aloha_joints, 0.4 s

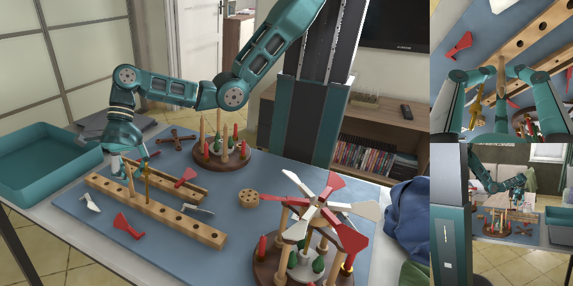R joints 47 31 77 36 -90 119, 463 -316 112, 0 1 -100, -94 -34 0, 20, tips 0 -19 152, 14 8 153, -16 10 152. Torso joints 716. Base. Camera 860 179 566, -74 -43 -52, -51 86 1
[0.822, 0.541, 1.341, 0.634, -1.567, 2.080, 0.13, 0.000, -0.019, 0.152, 0.014, 0.008, 0.153, -0.016, 0.010, 0.152, 0.716, 0.000, 0.000, 0.000]

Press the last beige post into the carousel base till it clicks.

[0.823, 0.526, 1.310, 0.639, -1.522, 2.046, 0.00, 0.000, -0.012, 0.152, 0.006, 0.004, 0.152, -0.010, 0.005, 0.152, 0.716, 0.000, 0.000, 0.000]
